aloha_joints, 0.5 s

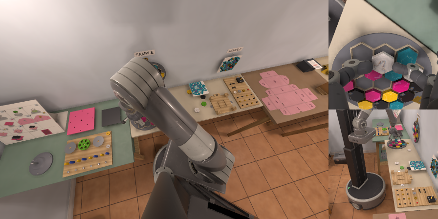R joints -75 45 -5 110 1 27 -5, 225 480 42, 1 2 -100, 45 89 2, 35, tips 0 -32 158, 30 111 168, 0 27 160, -30 111 168. Torso joints 830. Base. Head 19 64. Camera -2 177 878, 41 14 -90, 32 -95 0
[-1.314, 0.791, -0.085, 1.927, 0.020, 0.471, -0.093, 0.23, 0.000, -0.032, 0.158, 0.030, 0.111, 0.168, 0.000, 0.027, 0.160, -0.030, 0.111, 0.168, 0.830, 0.000, 0.000, 0.000, 0.327, 1.121]

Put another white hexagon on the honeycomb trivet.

[-1.322, 0.807, -0.082, 1.908, 0.025, 0.469, -0.081, 0.14, 0.000, -0.030, 0.158, 0.030, 0.111, 0.168, 0.000, 0.024, 0.159, -0.030, 0.110, 0.168, 0.830, 0.000, 0.000, 0.000, 0.325, 1.120]
